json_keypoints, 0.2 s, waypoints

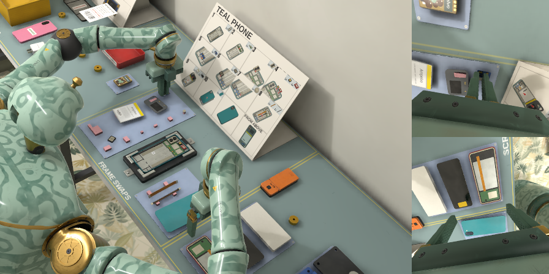R 468 -294 100, 0 1 -100, -100 1 0, 110. L 686 214 25, 0 -1 -100, 100 -7 0, 8. Base. Camera -48 -757 1145, 48 48 -74, 78 -62 10
{"right": {"points": [468.2, -295.0, 220.5, 532.9, -294.8, 100.3, 402.9, -293.9, 100.6]}, "left": {"points": [686.8, 215.4, 144.6, 700.5, 213.3, 24.6, 672.3, 215.4, 24.7]}, "base": [0.0, 0.0, 0.000]}

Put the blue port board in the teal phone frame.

{"right": {"points": [467.9, -295.0, 220.7, 532.7, -294.8, 100.6, 402.7, -293.9, 100.8]}, "left": {"points": [677.6, 206.2, 158.8, 690.8, 202.8, 38.8, 663.2, 207.5, 38.9]}, "base": [0.1, -0.1, 0.000]}
